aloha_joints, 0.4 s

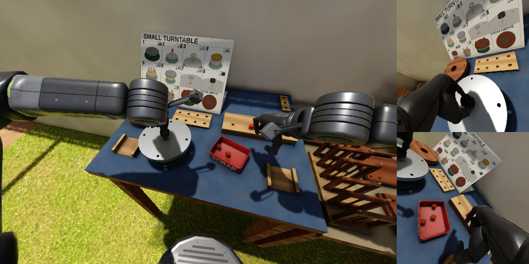R joints 108 57 -91 132 65 -73 63, 441 -152 103, 1 0 -100, 96 30 1, 29, tips 16 17 107, 16 77 107, 6 44 74, -10 40 66, -22 39 60. L joints 114 40 -98 126 66 -100 112, 457 159 105, 0 0 -100, -88 -48 -1, 14, tips 16 -26 124, 15 -66 126, 7 -45 63, -10 -43 56, -22 -42 51. Torso joints 186. Base. Head 6 40. Camera 155 8 465, 65 8 -76, 10 -100 -2
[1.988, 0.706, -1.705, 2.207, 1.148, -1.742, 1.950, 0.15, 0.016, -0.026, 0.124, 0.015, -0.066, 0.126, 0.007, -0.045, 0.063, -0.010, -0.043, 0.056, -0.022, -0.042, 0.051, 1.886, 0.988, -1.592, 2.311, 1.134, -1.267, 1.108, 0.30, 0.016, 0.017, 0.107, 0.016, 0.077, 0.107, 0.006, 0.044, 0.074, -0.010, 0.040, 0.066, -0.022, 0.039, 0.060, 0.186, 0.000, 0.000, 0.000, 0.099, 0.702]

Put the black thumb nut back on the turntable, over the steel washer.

[1.987, 0.708, -1.705, 2.219, 1.153, -1.748, 1.957, 0.00, 0.017, -0.045, 0.119, 0.018, -0.047, 0.120, 0.007, -0.045, 0.063, -0.011, -0.042, 0.056, -0.021, -0.041, 0.052, 1.887, 0.989, -1.592, 2.311, 1.135, -1.267, 1.108, 0.31, 0.016, 0.016, 0.106, 0.016, 0.077, 0.107, 0.006, 0.044, 0.074, -0.010, 0.040, 0.066, -0.021, 0.039, 0.060, 0.186, 0.000, 0.000, 0.000, 0.100, 0.701]
